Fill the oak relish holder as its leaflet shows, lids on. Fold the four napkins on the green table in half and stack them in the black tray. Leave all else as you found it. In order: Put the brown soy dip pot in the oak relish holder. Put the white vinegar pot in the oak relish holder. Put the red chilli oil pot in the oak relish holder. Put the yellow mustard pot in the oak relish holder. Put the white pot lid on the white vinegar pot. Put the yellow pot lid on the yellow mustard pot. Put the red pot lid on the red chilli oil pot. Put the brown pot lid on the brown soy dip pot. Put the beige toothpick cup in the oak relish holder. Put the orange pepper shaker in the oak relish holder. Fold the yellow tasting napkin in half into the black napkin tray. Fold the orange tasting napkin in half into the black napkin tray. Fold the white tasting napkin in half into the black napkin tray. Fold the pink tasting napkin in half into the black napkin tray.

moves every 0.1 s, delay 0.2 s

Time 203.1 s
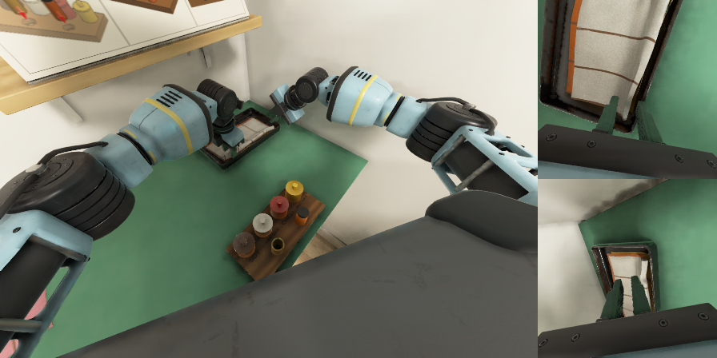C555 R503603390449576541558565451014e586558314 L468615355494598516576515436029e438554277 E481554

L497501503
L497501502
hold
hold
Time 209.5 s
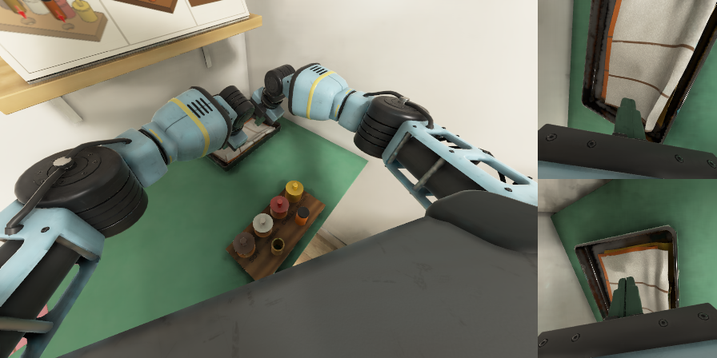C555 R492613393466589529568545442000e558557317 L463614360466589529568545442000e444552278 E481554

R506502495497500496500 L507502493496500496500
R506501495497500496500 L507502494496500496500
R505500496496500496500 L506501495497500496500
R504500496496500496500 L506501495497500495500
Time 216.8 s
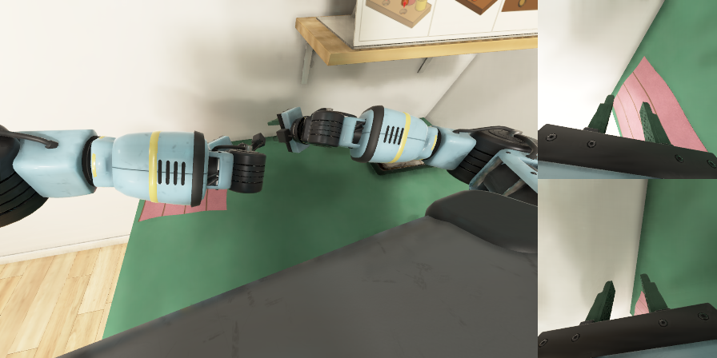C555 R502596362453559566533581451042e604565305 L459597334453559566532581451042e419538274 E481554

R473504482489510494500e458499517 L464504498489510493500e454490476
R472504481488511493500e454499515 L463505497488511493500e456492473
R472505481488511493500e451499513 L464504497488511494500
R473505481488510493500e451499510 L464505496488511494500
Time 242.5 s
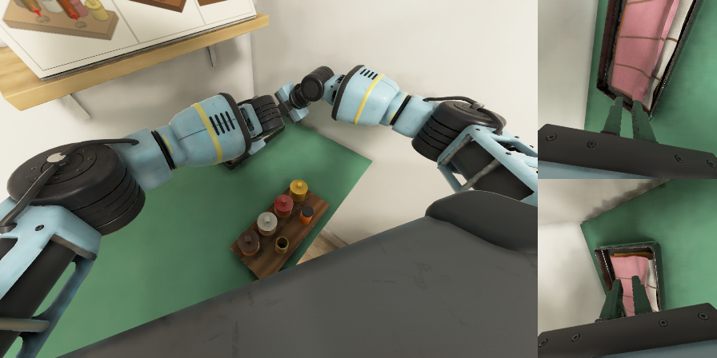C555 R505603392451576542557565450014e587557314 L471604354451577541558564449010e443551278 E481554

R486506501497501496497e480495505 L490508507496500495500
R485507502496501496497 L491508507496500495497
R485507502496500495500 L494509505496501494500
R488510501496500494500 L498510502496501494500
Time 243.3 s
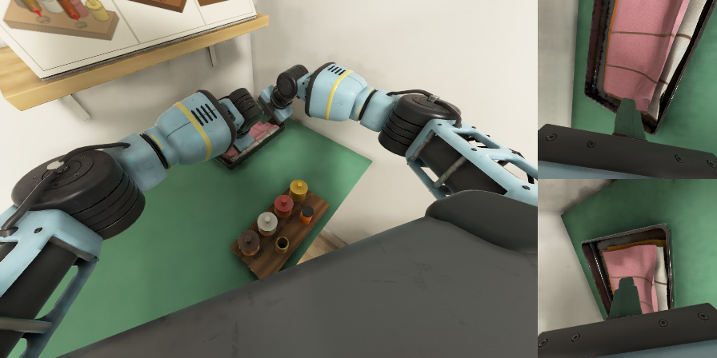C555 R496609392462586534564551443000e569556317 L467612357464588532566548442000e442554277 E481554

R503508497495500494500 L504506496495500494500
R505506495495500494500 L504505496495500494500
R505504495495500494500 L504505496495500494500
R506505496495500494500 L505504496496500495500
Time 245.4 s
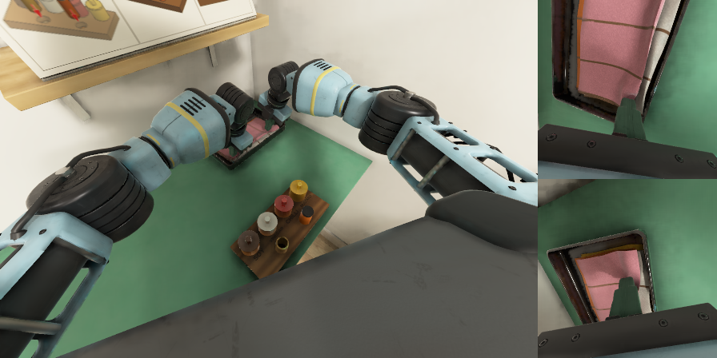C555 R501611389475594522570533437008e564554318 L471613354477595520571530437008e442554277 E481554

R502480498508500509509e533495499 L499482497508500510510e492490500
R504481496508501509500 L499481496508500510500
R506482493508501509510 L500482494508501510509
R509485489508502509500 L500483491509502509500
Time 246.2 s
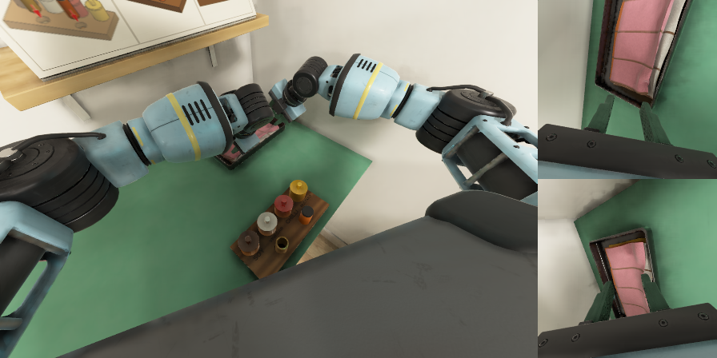C555 R506596382455576546555565447046e594553313 L471597347455577545555564446045e433546277 E481554

R510486485508503509508e529500486 L501485487508503509508
R510487486508503508500 L501486488508503509500
R509488487507503507505 L501487489508503508505
R507490489506502506500 L501489491506502507500
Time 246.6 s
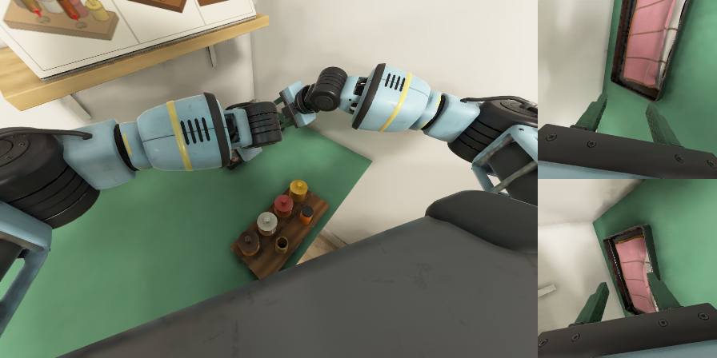C555 R511590376448563558543578454063e607554307 L471591342448563557543577454063e431543277 E481554

R506492492505502505500 L501491493505502505500
R504494494503501504500 L501494495503502504500
R503496496502501503500 L500496496502500503500
L500498498501500501500
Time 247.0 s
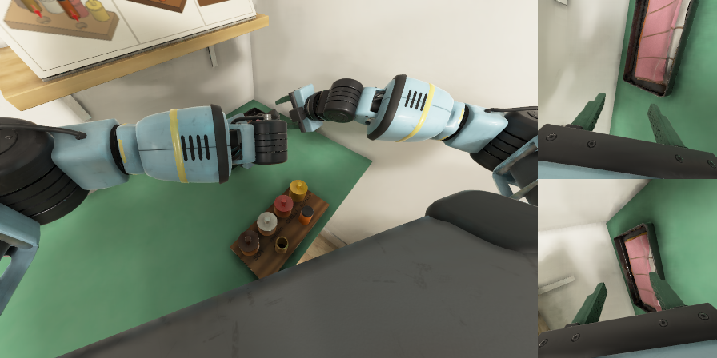C555 R513586372445554564535584459068e613556303 L471587338446554564535584459068e430540277 E481554

R500500499500500500503 L500500500500500500503
hold
R500500500
hold
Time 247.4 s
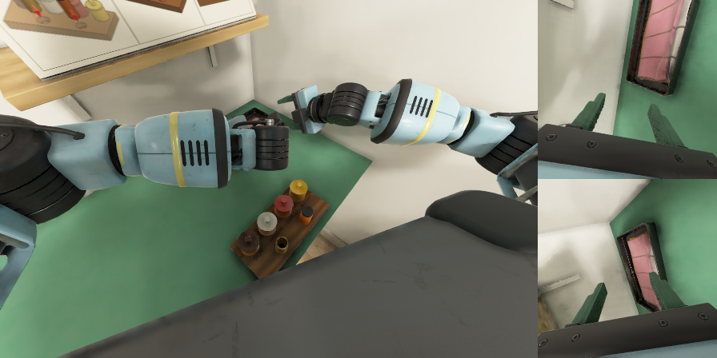C555 R514585371445553564534585459071e613556302 L471586338445553565534585460071e431540277 E481554

hold
hold
hold
hold
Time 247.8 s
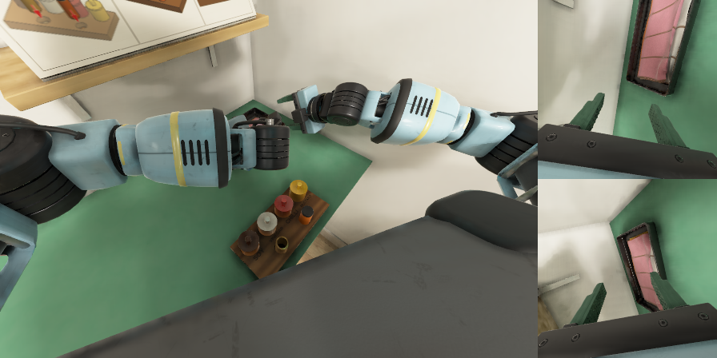C555 R514585371445553564534585459071e613556302 L471586338445553564534585460071e431540277 E481554

hold
hold
hold
hold
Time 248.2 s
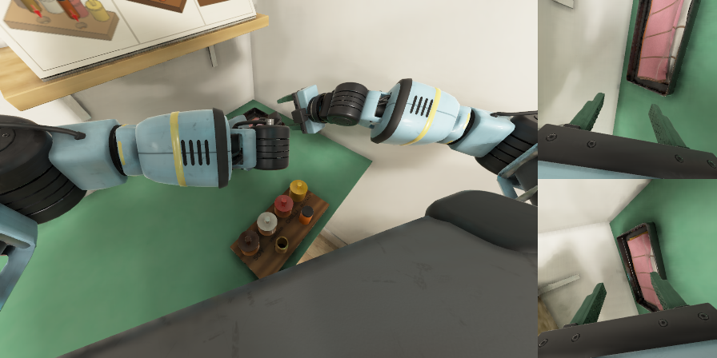C555 R514585371445553564534585459071e613556302 L471586338445553564534585459071e431540277 E481554

done
